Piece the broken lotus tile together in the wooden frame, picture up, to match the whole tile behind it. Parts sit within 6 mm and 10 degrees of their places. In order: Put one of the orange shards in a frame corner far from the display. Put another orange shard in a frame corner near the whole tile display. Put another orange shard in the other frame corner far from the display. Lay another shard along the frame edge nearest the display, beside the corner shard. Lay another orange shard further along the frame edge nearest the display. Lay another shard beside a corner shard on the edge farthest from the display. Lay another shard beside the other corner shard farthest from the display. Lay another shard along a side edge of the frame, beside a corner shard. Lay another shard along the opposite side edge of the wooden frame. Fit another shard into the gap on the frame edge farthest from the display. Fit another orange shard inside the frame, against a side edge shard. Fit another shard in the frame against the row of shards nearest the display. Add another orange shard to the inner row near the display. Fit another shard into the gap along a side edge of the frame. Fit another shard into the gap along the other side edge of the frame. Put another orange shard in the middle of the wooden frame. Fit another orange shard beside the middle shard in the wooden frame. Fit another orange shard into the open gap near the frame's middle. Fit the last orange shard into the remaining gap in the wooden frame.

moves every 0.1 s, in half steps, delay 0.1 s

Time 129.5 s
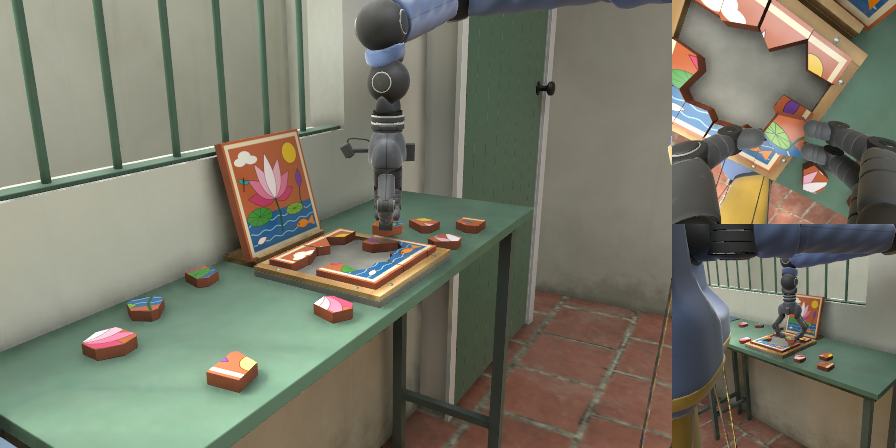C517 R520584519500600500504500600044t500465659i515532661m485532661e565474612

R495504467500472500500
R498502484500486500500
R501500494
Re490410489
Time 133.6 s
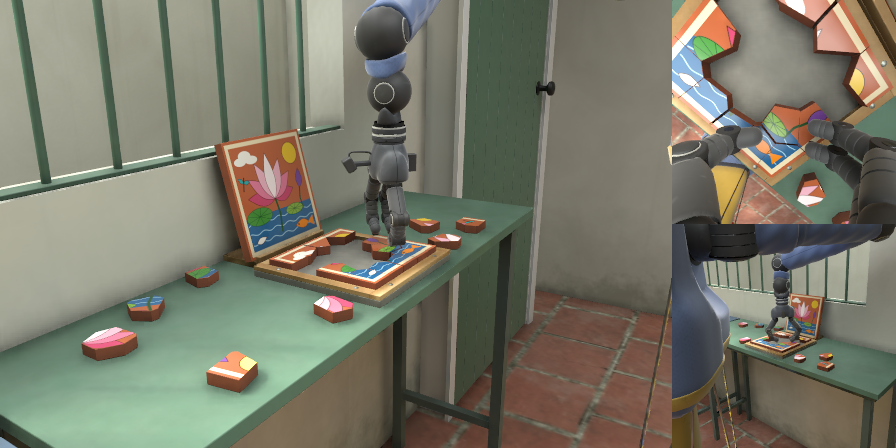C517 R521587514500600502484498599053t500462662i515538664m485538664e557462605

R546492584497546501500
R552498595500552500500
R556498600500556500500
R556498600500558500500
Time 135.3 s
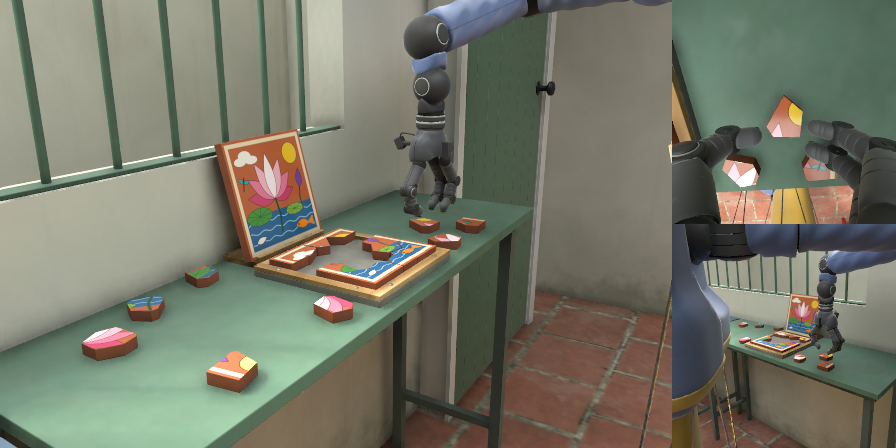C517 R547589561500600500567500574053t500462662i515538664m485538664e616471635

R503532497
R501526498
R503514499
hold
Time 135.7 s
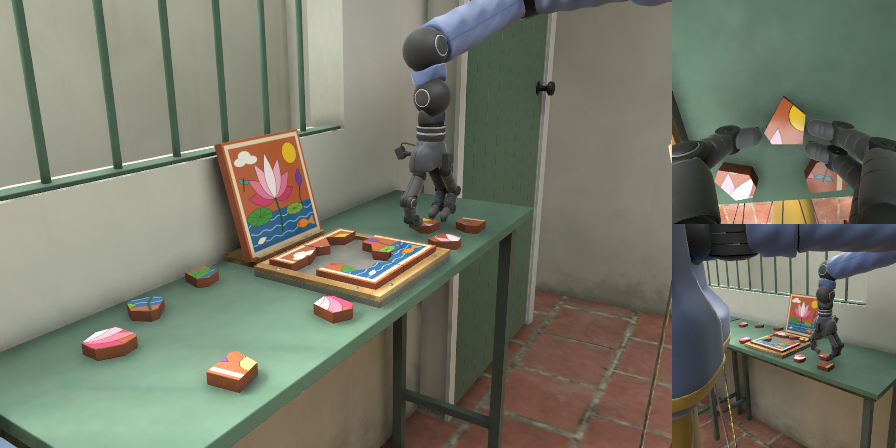C517 R547595561500600501568499573053t500462662i515538664m485538664e614472635

hold
hold
hold
Rt500505497i500496496m500496496
Rt500506497i500495496m500495496
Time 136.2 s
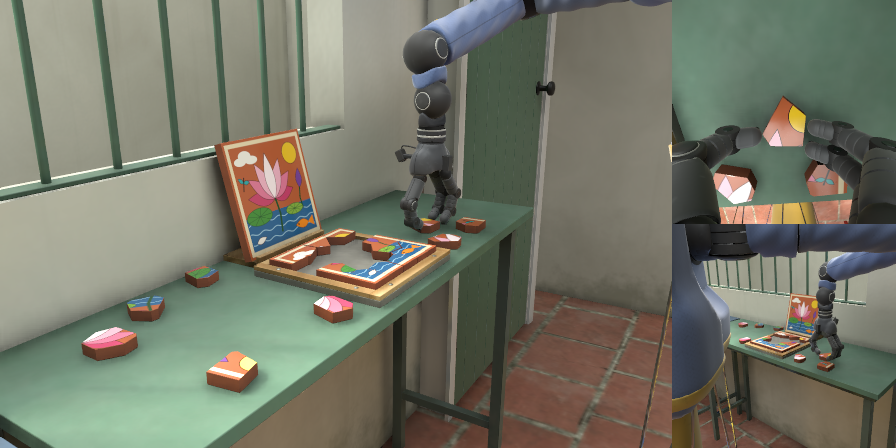C517 R547596561500600501568500573053t500462662i515538664m485538664e614472635

R502496496m500495496
Rt500501499i500496499m500496499
R501496498i500496499m500496499
Rt500498501m500499500
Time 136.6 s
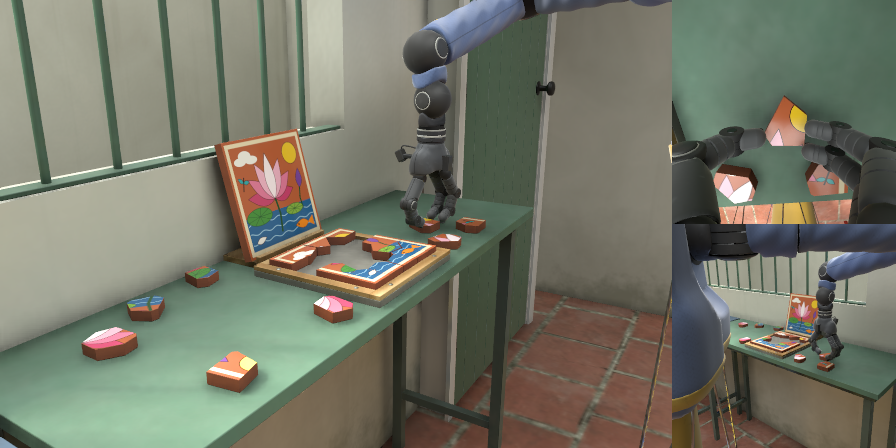C517 R547596561500600501568500573043t500467659i515533661m485532660e614472635

Ri500499499m500499499
Rt500504500i500497499m500496499
Rt500506499i500495498m500495498
hold
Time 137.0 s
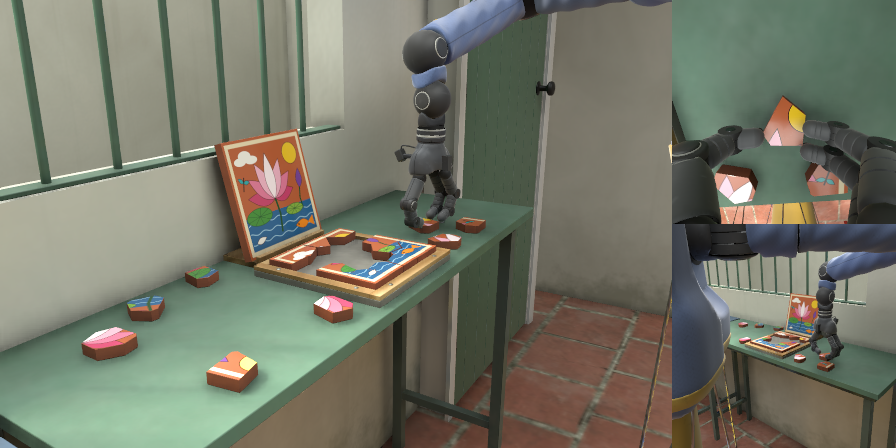C517 R547596561500600501568500573043t500465660i515531660m485531660e614472635

Rt500506496i500494498m500494498
hold
hold
Rt500507497
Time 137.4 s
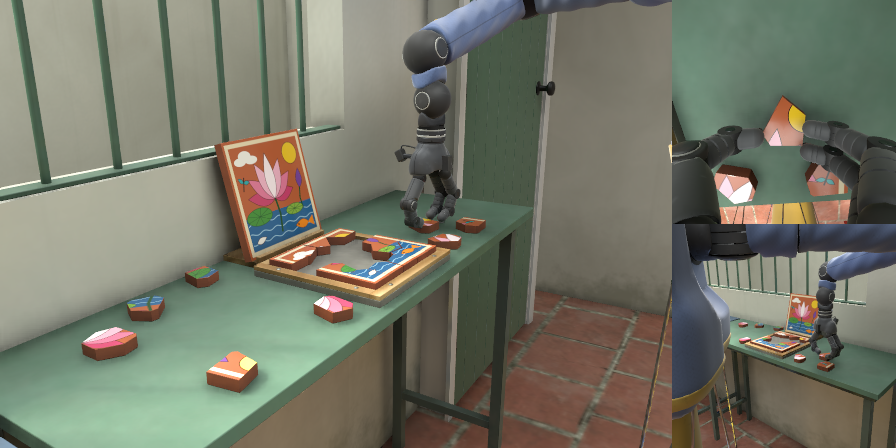C517 R547596561500600501568500573043t500465659i515530660m485531660e614472635

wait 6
R503494499
hold
hold
R502494496
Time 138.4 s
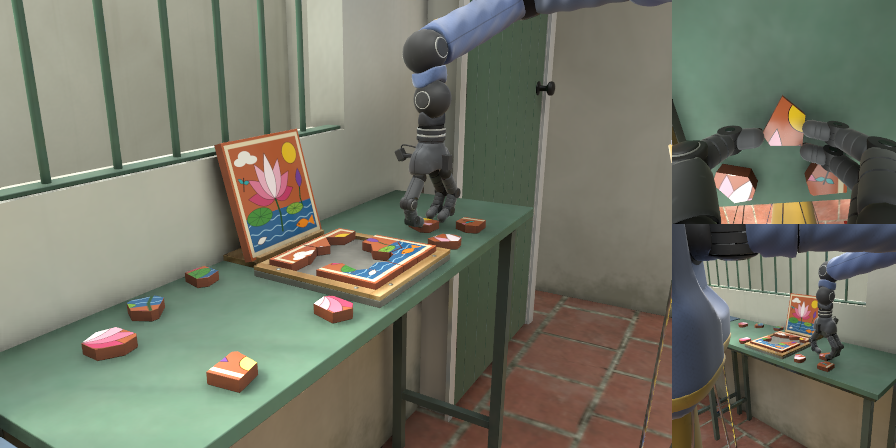C517 R547595561500600501568500573043t500465659i515530660m485531660e614472635

R502492496
R501488498
R501484498498500499500
R492474488
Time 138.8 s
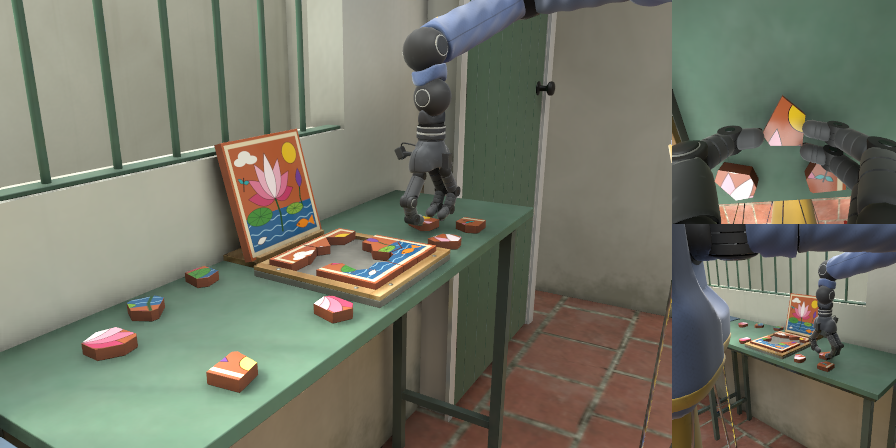C517 R547594561500600501568500573043t500465659i515530660m485531660e614472635

R478464477500502500500
R455458458500506500500
R438458442500508500500e420480473
R423470428500510500500e393474461
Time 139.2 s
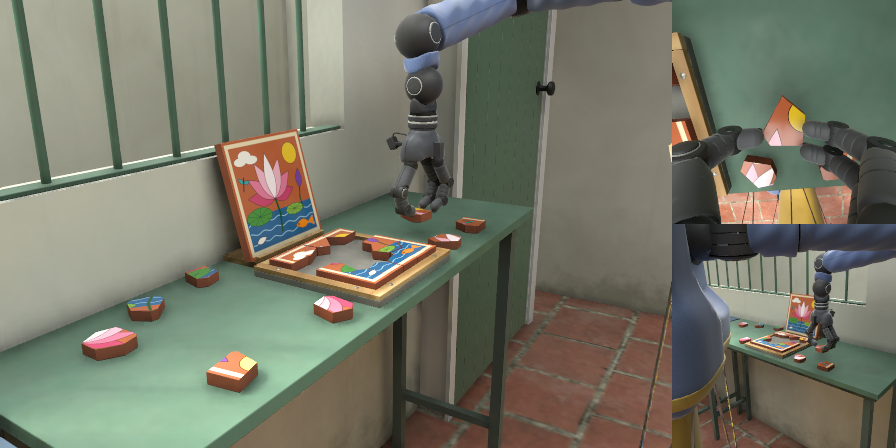C517 R540587555500600499570500571043t500465659i515530660m485531660e608471633

R411480419500512500500e380476451
R407490415500512500500e376484440
R407494415499512502500e385488438
R411496419499510502500e395488436
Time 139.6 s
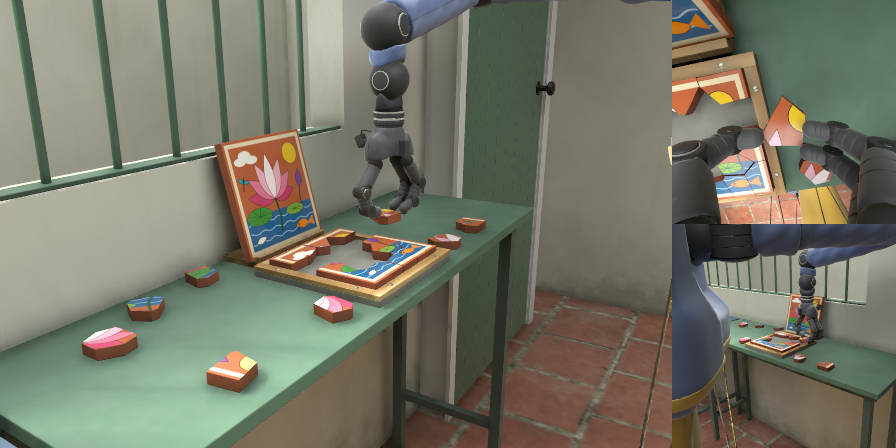C517 R521584538500600500576500565043t500465659i515530660m485531660e583466623

R418496424499510502500
R431498434499510502500
R445502447499508502500
R465504465
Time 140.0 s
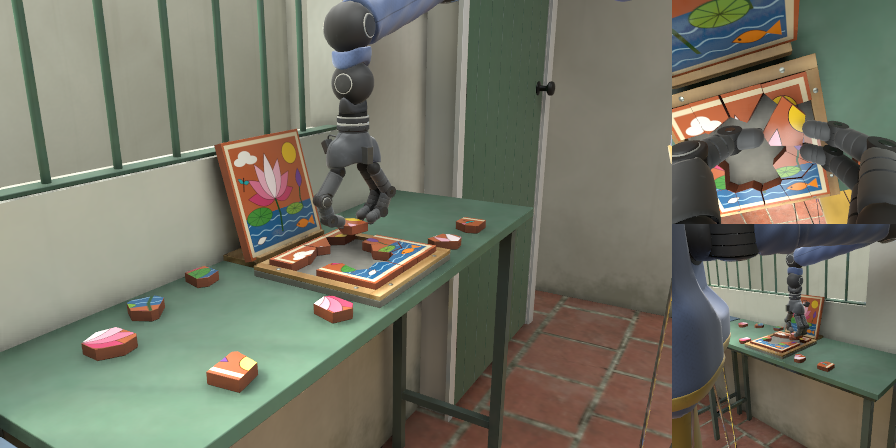C517 R504585524500600500581500559043t500465659i515530660m485531660e562464609

R482504481499502502500
R495500491
hold
hold
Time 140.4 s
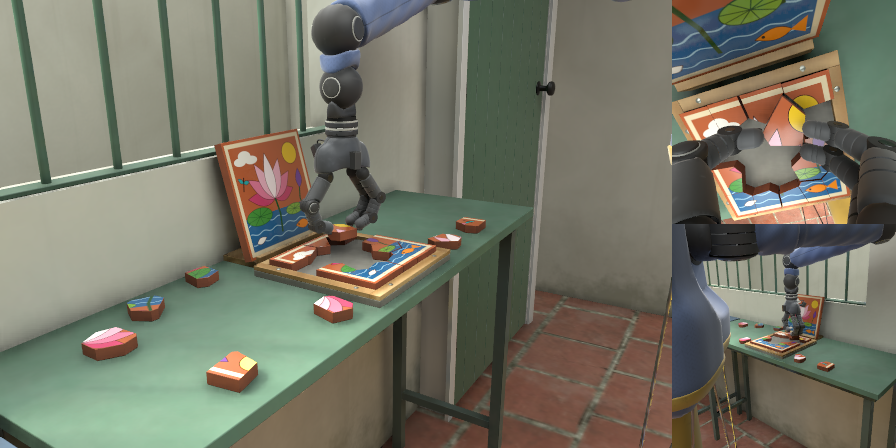C517 R500586520500600499581500558043t500465659i515530660m485531660e556464605

hold
hold
R503500499
R503504497503502499500
R505506498504502500500
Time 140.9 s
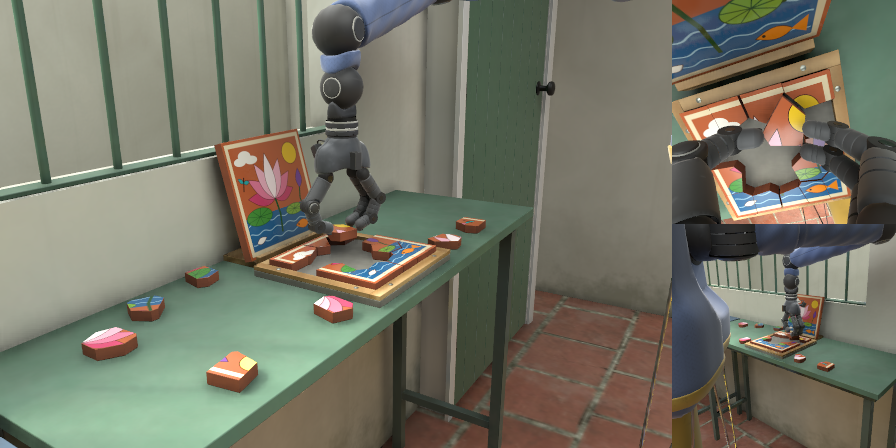C517 R500586520500600499581501558043t500465659i515530660m485531660e556464605

R504508495
R503508497
R503508499
R502508501
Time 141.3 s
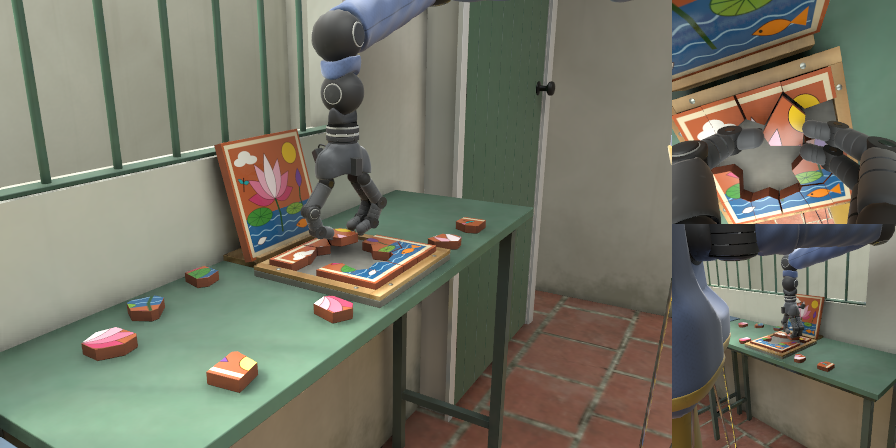C517 R500589520500600501582499558043t500465659i515530660m485531660e555465603

R500508500
R500508500
R500506500
R500504500
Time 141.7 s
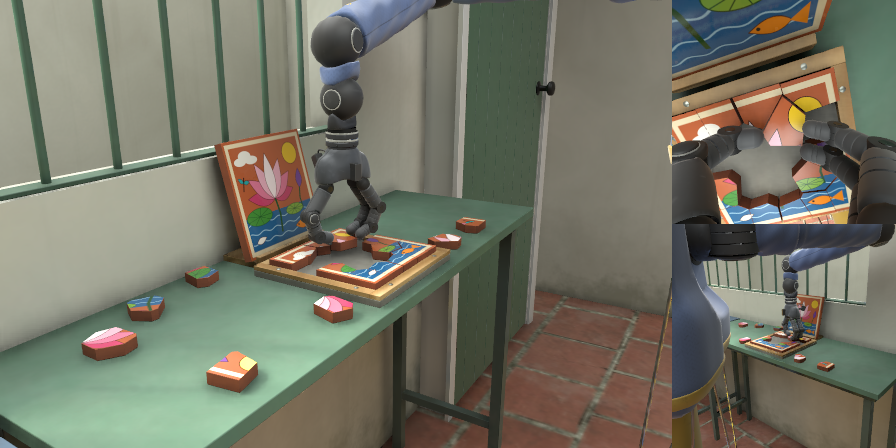C517 R500591520500600501582499558043t500465659i515530660m485531660e555467603

R500500500
hold
R501496498
hold
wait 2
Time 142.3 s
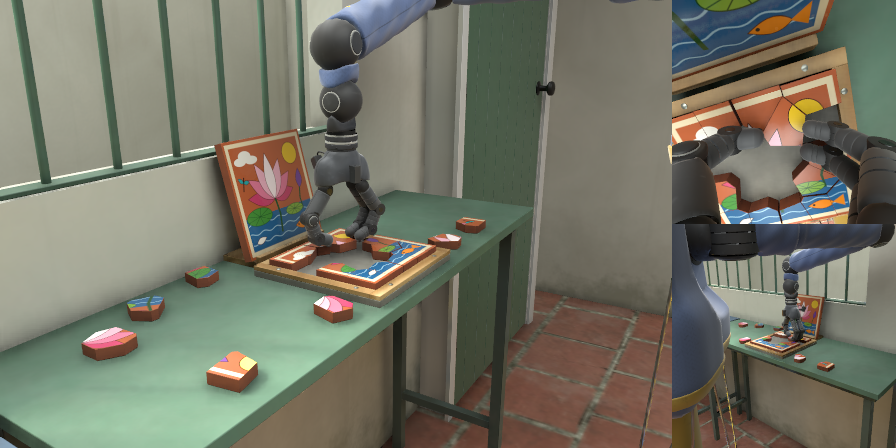C517 R500592521500600501582499558043t500465659i515530660m485531660e554467603

Rt500504499i500497499m500496499
R503494499t500501500i500499500m500499500
R503492499t500498502i500501500m500501500
R501490498t500498504i500503500m500503500
R502488496t500498502i500506502m500505502
R503486497500502500500t500500499e502490501
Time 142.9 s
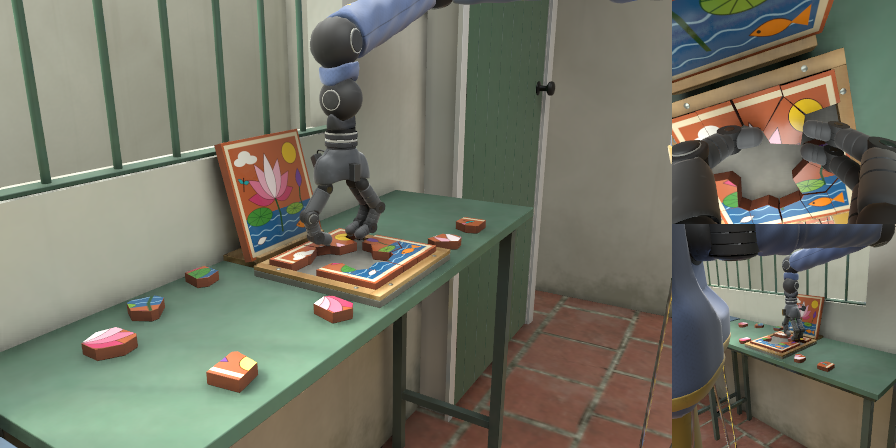C517 R500591521500600501582500558046t500463662i515532660m485532660e555467603

R513476501500512500500t500500498m500503502
R522466505498524499500
R535468509498542499500
R551484514498558499500
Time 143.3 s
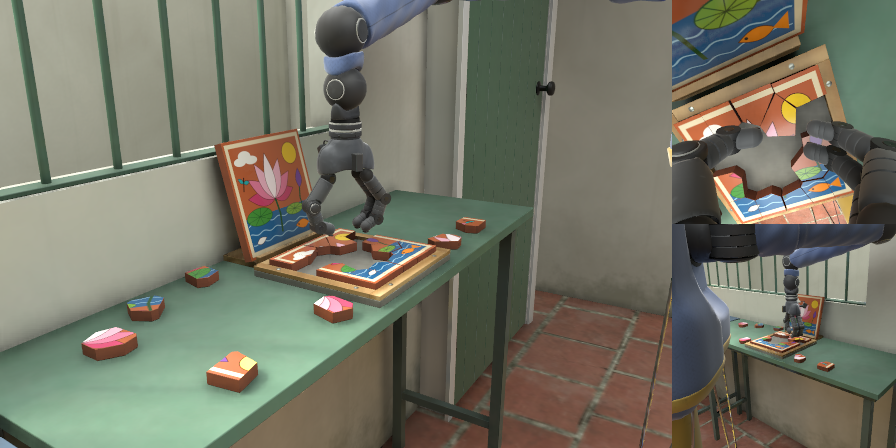C517 R502586521500600500588500547050t500463661i515536662m485535662e557464605

R563494517499574497500
R571498518499586497500
R575496518500592500500
R577496519500592500500e554504537
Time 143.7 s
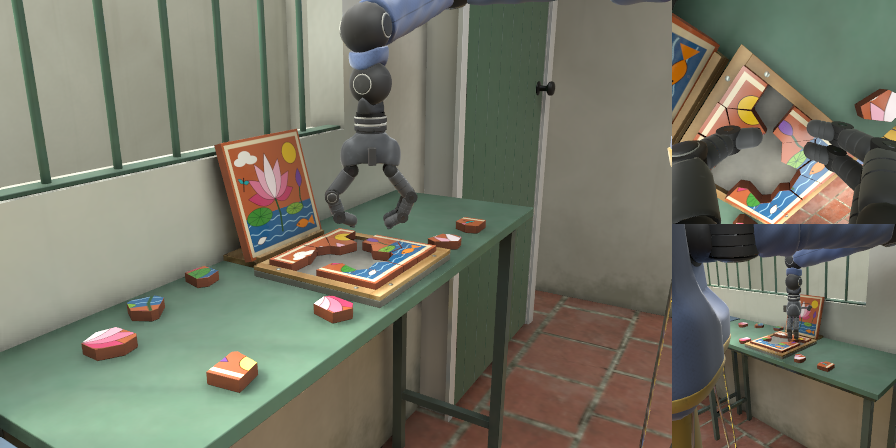C517 R515585525500600500600500493050t500463661i515536662m485535662e565467612

R575498518499592497500e551498534
R575498518499592497500
R575498518499592497500
R575500518498592499500
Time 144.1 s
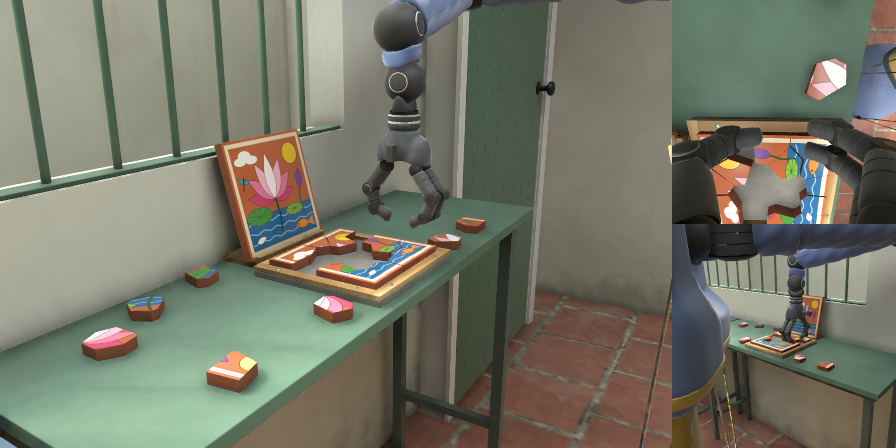C517 R529585529500600500579500439050t500463661i515536662m485535662e576467619

R572502519498588499500
R567508517501582498500
R558514513499570497500e543506521
R544516509499554497500
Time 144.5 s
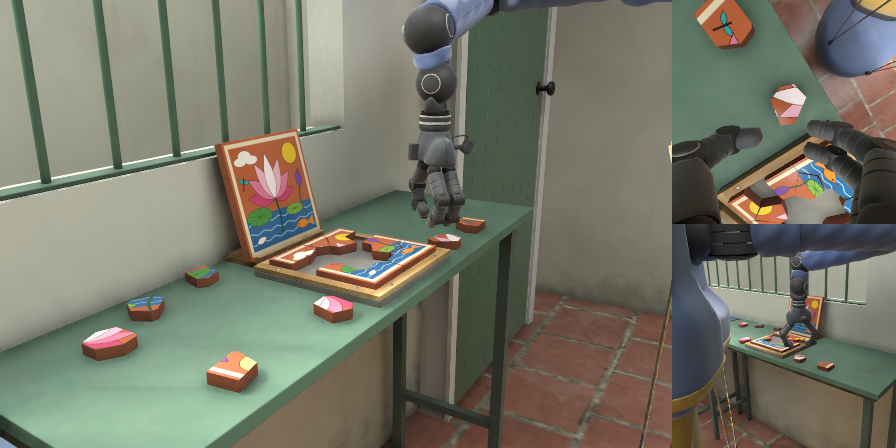C517 R545586533500600500521500402050t500463661i515536662m485536662e588471625

R530512507500536500500
R518508504500520500500
R509502500500508500500
hold
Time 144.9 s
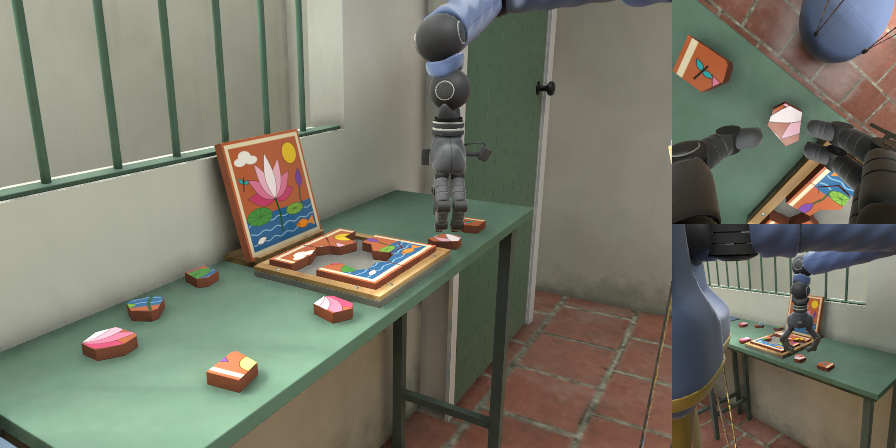C517 R551589535500600499498499400050t500463661i515536662m485536662e593472628

hold
hold
hold
R503512499
R503526497503500499500
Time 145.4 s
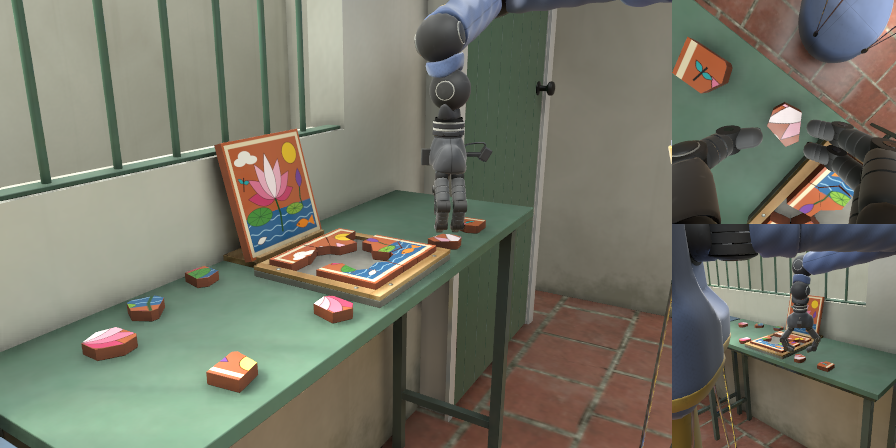C517 R551589535500600499498499400050t500463661i515536662m485536662e593472628

R503530497
R503524499
R502512501
R503502499
